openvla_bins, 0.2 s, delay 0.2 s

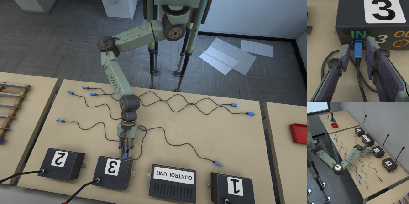R -131 241 655, -12 96 25, -99 -14 7, 26. Base. Camera 1495, -2 -38 -93

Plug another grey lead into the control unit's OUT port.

114 108 119 129 137 149 55 128 128 128
